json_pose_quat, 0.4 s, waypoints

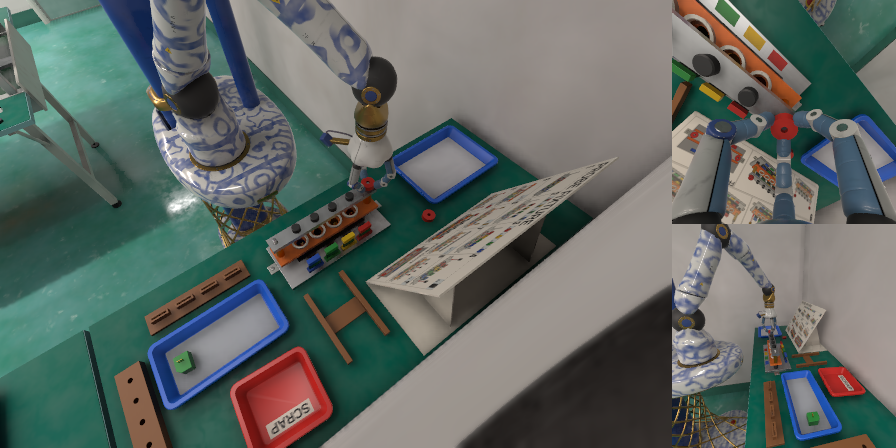R 392 235 121, -1 0 -100, -21 98 0, 26, tips 0 -21 146, 18 10 146, -18 10 146. Base. Camera 746 -61 678, -46 26 -85, 56 82 -5
{"arm": {"position": [0.392, 0.235, 0.121], "rotation": [0.003, 0.107, -0.994, 0.002], "gripper": 0.026, "thumb": [0.000, -0.021, 0.146], "index": [0.018, 0.010, 0.146], "middle": [-0.018, 0.010, 0.146]}, "base": [0.000, 0.000, 0.000]}

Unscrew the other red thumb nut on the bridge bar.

{"arm": {"position": [0.392, 0.235, 0.123], "rotation": [0.004, 0.520, -0.854, -0.002], "gripper": 0.011, "thumb": [0.000, -0.012, 0.142], "index": [0.008, 0.004, 0.141], "middle": [-0.008, 0.005, 0.141]}}
